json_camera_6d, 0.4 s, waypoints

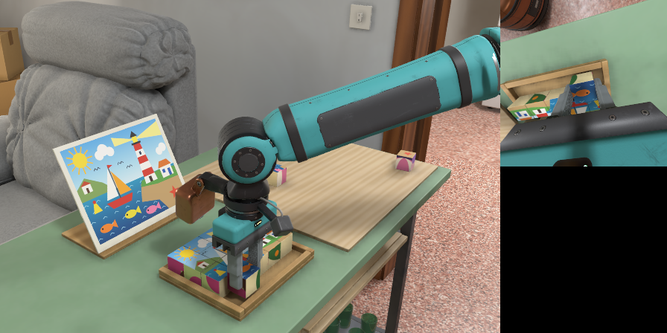R -8 179 868, -1 91 42, -61 33 -72, 39. Camera 577, 1 -91 -42
{"arm": {"position": [-0.008, 0.179, 0.868], "rotation": [0.793, 0.263, -0.550, -0.610, 0.327, -0.722], "gripper": 0.039}}

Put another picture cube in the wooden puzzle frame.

{"arm": {"position": [-0.017, 0.193, 0.862], "rotation": [0.793, 0.263, -0.550, -0.610, 0.328, -0.722], "gripper": 0.033}}
